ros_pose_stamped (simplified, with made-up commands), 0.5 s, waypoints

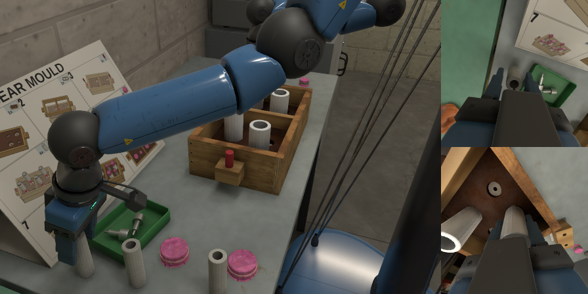R 392 -79 97, 0 0 -100, 87 -50 0, 47. L 508 559 76, 24 3 -97, 13 -99 0, 46. Base. Camera 128 869 555, 30 -77 -55, -93 -37 0
right_pose: {position: {x: 0.3922, y: -0.0789, z: 0.0968}, orientation: {x: -0.865, y: -0.501, z: 0.000, w: 0.001}}
right_gripper: {position: 0.0473}
left_pose: {position: {x: 0.5079, y: 0.5586, z: 0.0760}, orientation: {x: -0.990, y: -0.066, z: -0.123, w: 0.007}}
left_gripper: {position: 0.0464}
base: {forward: 0.0000, left: 0.0000, turn_left: 0.000}

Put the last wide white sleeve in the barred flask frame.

right_pose: {position: {x: 0.3918, y: -0.0790, z: 0.0892}, orientation: {x: -0.864, y: -0.503, z: 0.000, w: 0.001}}
right_gripper: {position: 0.0451}
left_pose: {position: {x: 0.5081, y: 0.5587, z: 0.0666}, orientation: {x: -0.990, y: -0.072, z: -0.121, w: 0.009}}
base: {forward: 0.0000, left: -0.0002, turn_left: 0.000}
